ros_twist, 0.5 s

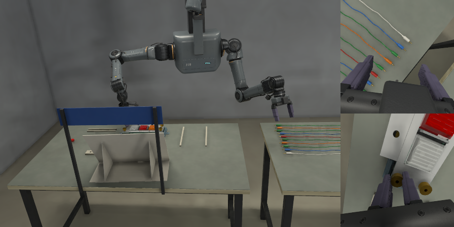R 209 -535 63, 0 0 -100, 93 37 0, 23. L 553 435 187, 39 15 -91, 34 -94 0, 94. Base. Camera 2117 -220 958, -91 0 -40, 3 100 -7

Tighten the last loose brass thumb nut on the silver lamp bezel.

right_twist: {linear: {x: 0.000, y: 0.000, z: -0.001}, angular: {x: 0.00, y: 0.00, z: -0.10}}
right_gripper: {position: 0.039}
left_twist: {linear: {x: 0.000, y: 0.000, z: 0.000}, angular: {x: 0.00, y: 0.00, z: 0.00}}
left_gripper: {position: 0.094}
cmd_vel: {linear: {x: 0.000, y: 0.000}, angular: {z: 0.000}}
